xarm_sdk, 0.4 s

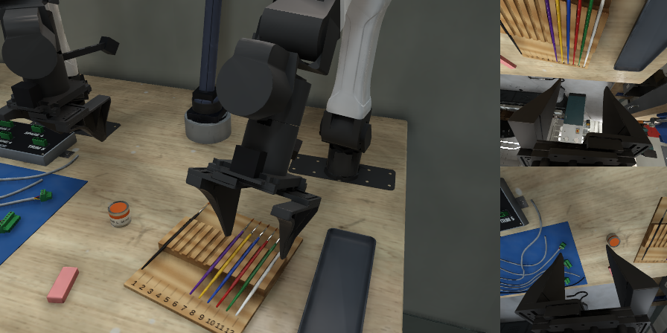R 268 -106 132, 0 0 -100, 1 100 0, 75. L 394 226 105, 49 -11 -86, 21 98 0, 75. Camera 772 332 481, -79 -24 -56, -30 95 1
right.set_servo_cartesian([267.7, -106.4, 131.6, 179.8, 0.2, 179.3])
right.set_gripper_position(850)
left.set_servo_cartesian([393.7, 226.3, 105.5, -180.0, 30.2, 167.7])
left.set_gripper_position(850)

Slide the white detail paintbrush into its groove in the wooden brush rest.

right.set_servo_cartesian([267.6, -106.2, 131.6, 179.8, 0.2, 179.4])
left.set_servo_cartesian([382.3, 228.6, 122.7, -179.9, 29.7, 167.7])
